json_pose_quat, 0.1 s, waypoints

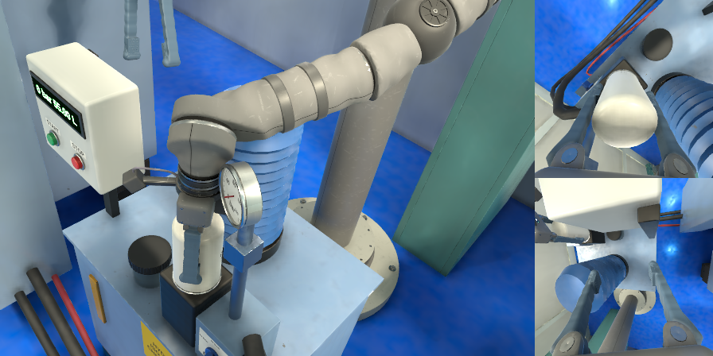R 582 -120 387, 16 30 -94, 20 -94 -27, 95. L 679 179 200, -1 -4 -100, -72 -69 3, 81. Camera 954 569 791, -54 -52 -66, -76 64 12
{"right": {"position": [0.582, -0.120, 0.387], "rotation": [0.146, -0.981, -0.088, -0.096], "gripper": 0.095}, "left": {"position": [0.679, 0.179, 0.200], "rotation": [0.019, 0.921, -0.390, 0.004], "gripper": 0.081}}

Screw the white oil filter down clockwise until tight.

{"right": {"position": [0.582, -0.120, 0.388], "rotation": [0.140, -0.981, -0.089, -0.095]}, "left": {"position": [0.680, 0.181, 0.200], "rotation": [-0.011, 0.996, -0.087, 0.016], "gripper": 0.092}}
